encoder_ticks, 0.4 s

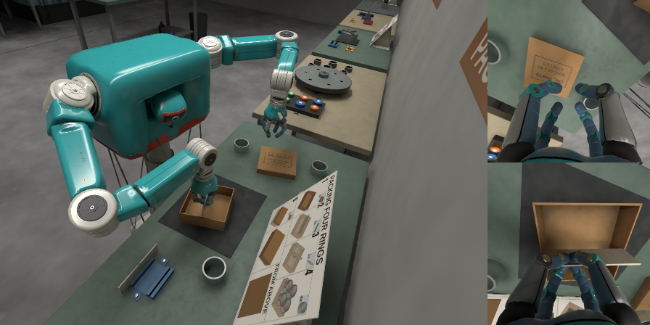R joints 57 37 -61 116 68 -95 13, 358 -106 83, 0 7 -100, 33 94 7, 1, tips 0 -7 122, 7 0 123, 0 7 122, -8 0 122. L joints 78 71 -73 123 -87 84 -22, 380 258 182, 0 0 -100, 0 -100 0, 32, tips 0 22 123, 23 0 123, 0 -23 123, -23 0 123. Torso joints 481. Base. Camera 751 -544 766, -39 65 -65, 81 58 9
2693,2467,1352,3371,2826,966,2194,1,0,-7,122,7,0,123,0,7,122,-8,0,122,2930,2857,1221,3450,1062,2999,1803,32,0,22,123,23,0,123,0,-23,123,-23,0,123,481,0,0,2048

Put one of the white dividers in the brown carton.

2692,2455,1333,3363,2804,964,2200,0,0,14,106,-26,0,93,0,-25,93,24,0,94,2930,2856,1221,3450,1062,2999,1803,32,0,22,123,22,0,123,0,-22,123,-22,0,123,481,0,0,2048
